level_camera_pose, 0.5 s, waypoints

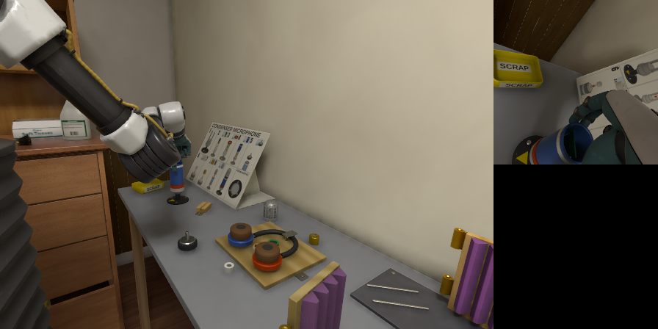R -256 264 949, 1 100 0, -12 0 99, 53, tips 15 13 125, 24 80 126, 7 81 125, -10 40 65, -21 39 59. Base. Camera 402, 0 26 97, 100 -2 0
R436566487501600500488500599053t500500500i500500500m500500500r500500500l500500500 B500500500

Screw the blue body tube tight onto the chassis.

R436566487501600500415501553053t499500500
